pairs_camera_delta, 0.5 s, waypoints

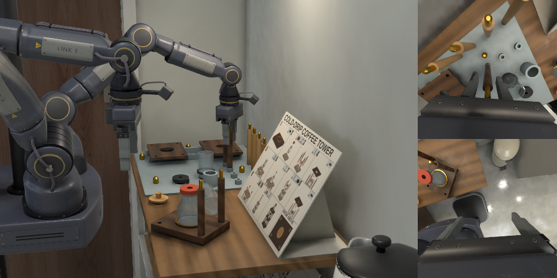R -175 37 1352, 1 96 29, -1 29 -96, 110. L 70 1 2068, 1 96 29, -48 26 -84, 39. Base. Camera 712, -1 -96 -28

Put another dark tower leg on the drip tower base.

R: position x=+0 y=+0 z=+0 | L: position x=+1 y=+0 z=+0 grip=-30
